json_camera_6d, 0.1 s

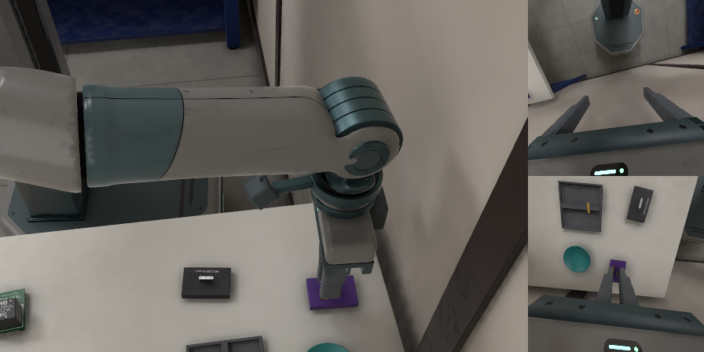R 78 126 729, 0 65 76, -7 -76 65, 13. L 44 -476 863, 0 63 78, -3 -78 63, 128. Camera 684, 0 -63 -78
{"right": {"position": [0.078, 0.126, 0.729], "rotation": [-0.997, 0.056, -0.046, -0.073, -0.757, 0.650], "gripper": 0.013}, "left": {"position": [0.044, -0.476, 0.863], "rotation": [-0.999, 0.027, -0.023, -0.035, -0.777, 0.628], "gripper": 0.128}}

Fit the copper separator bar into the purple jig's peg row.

{"right": {"position": [0.067, 0.131, 0.724], "rotation": [-0.999, 0.039, -0.032, -0.051, -0.770, 0.636], "gripper": 0.013}, "left": {"position": [0.044, -0.476, 0.863], "rotation": [-0.999, 0.028, -0.022, -0.035, -0.777, 0.629], "gripper": 0.128}}
